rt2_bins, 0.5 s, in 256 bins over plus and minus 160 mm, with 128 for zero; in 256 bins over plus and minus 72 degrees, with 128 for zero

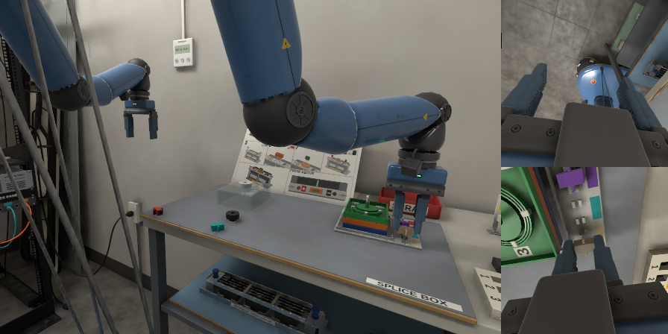R 388 -517 51, 0 0 -100, -13 -99 0, 26. L 569 308 177, 0 0 -100, 0 -100 0, 94. Base. Camera -188 -376 261, 93 32 -20, 33 -94 3

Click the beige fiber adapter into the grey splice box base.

0 128 128 116 128 128 129 212 128 128 128 128 128 128 0 128 128 128
